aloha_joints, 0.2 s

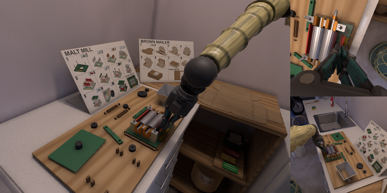R joints 133 37 48 126 -88 -62 -7, 645 -132 1003, 30 -8 -95, -95 3 -30, 3. Torso joints 610. Base. Camera 519 312 1363, 40 -77 -50, -86 -50 9
[2.319, 0.641, 0.846, 2.195, -1.532, -1.088, -0.124, 0.03, 0.610, 0.000, 0.000, 0.000]

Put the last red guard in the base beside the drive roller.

[2.285, 0.651, 0.870, 2.117, -1.385, -1.110, -0.268, 0.00, 0.611, 0.000, 0.000, 0.000]
